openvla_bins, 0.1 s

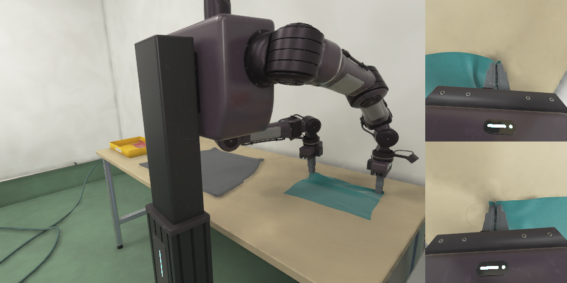R 628 183 958, 5 97 25, -68 21 -70, 2. L 439 124 1124, 16 93 33, 75 -33 57, 2. Base. Camera 455, -5 -97 -24

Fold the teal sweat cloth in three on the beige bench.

126 128 127 129 130 127 6 128 128 128 128 128 128 6 128 128 128
